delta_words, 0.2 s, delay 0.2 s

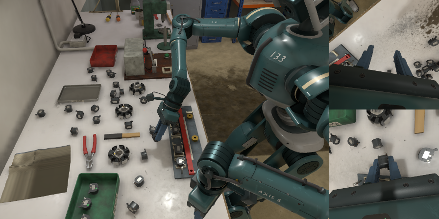R -31 691 619, -40 85 -35, -24 27 93, 21. L 101 605 288, 0 100 0, -65 0 -76, 49. Base. Camera 1568, 0 67 74, 100 1 0

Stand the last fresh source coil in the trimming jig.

R left 2 up 12 away 2 tipnear 16 cw 17 tipright 25 close 21 L right 0 tipaway 0 B500500500
